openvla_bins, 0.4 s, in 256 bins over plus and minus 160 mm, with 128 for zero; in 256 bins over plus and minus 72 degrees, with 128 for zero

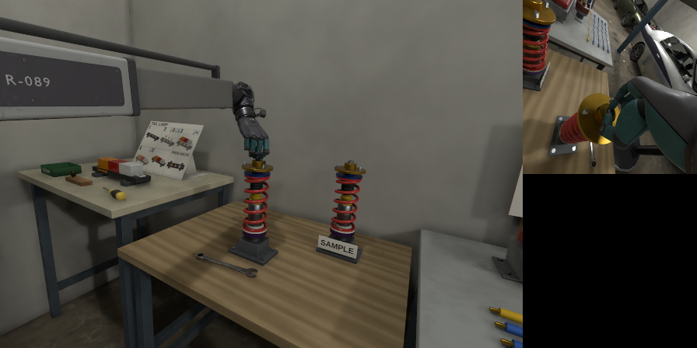R -14 -40 803, -5 97 22, 51 21 -83, 0, tips 18 34 104, 19 61 104, 7 32 70, -8 29 64, -17 31 56. Camera 454, 5 -97 -22

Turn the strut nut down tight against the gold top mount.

129 127 127 129 105 123 3 128 125 129 128 131 129 128 128 128 128 128 129 128 128 127
